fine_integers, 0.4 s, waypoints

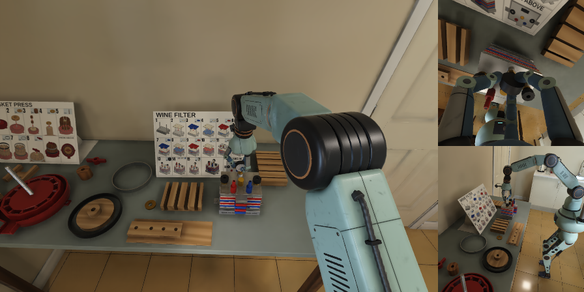R 598 145 1023, 0 0 -100, -15 -99 0, 22, tips 0 -24 145, 16 7 145, -12 9 144. Base. Head 1 40. Camera 55 212 1567, 77 2 -64, 3 -100 0
59829,14496,102283,31285,-2408,-9,2203,0,-2439,14478,1605,680,14527,-1228,899,14377,0,0,0,253,6910

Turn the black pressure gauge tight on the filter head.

59820,14511,102280,31245,-2853,-22,703,0,-847,13750,-745,-272,13124,384,-54,13321,9,6,-1,236,6907
